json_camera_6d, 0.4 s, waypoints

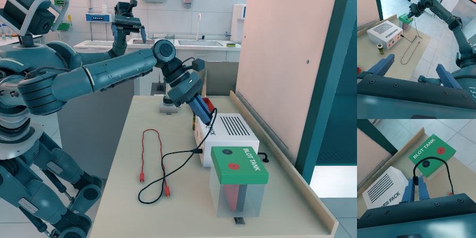R 77 -6 741, 58 79 18, -42 48 -77, 12. L -202 -340 1124, 24 81 -54, -92 2 -39, 110. Base. Camera 1344, 4 -92 -39
{"right": {"position": [0.077, -0.006, 0.741], "rotation": [0.698, -0.377, -0.608, -0.416, 0.478, -0.774], "gripper": 0.012}, "left": {"position": [-0.202, -0.340, 1.124], "rotation": [0.302, -0.592, -0.747, -0.922, 0.017, -0.386], "gripper": 0.110}, "base": [0.000, 0.000, 0.000]}

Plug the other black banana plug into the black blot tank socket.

{"right": {"position": [0.117, 0.022, 0.701], "rotation": [0.641, -0.597, -0.483, -0.274, 0.410, -0.870], "gripper": 0.000}, "left": {"position": [-0.202, -0.340, 1.123], "rotation": [0.301, -0.592, -0.747, -0.923, 0.017, -0.386], "gripper": 0.110}, "base": [0.000, 0.000, 0.000]}
